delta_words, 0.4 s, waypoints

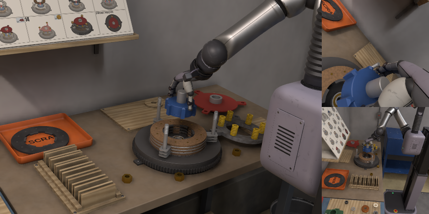R 100 510 1169, -1 100 1, -58 -1 81, 71, tips 13 -1 104, 21 82 105, 5 82 105, -9 36 47. Base. Camera 676, 3 41 91, 100 -8 0

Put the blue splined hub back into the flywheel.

R down 47 near 2 tipaway 0 close 15t503549490i498473499m500476497r500500500 B500500500
